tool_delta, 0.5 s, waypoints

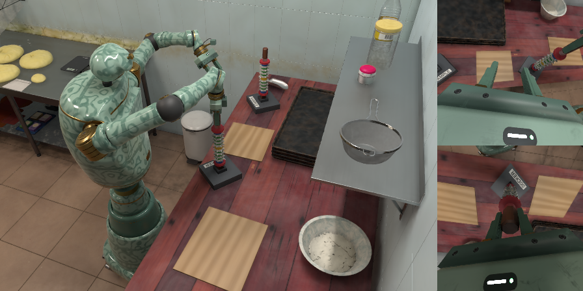R -47 977 1280, 0 100 0, 3 0 100, 31. L -39 911 1542, 56 71 -42, -59 -1 -80, 50. Base. Camera 2120, -3 66 75, 100 4 0

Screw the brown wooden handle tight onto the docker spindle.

R500500501501499580498 L500500501501500500500 B500500500
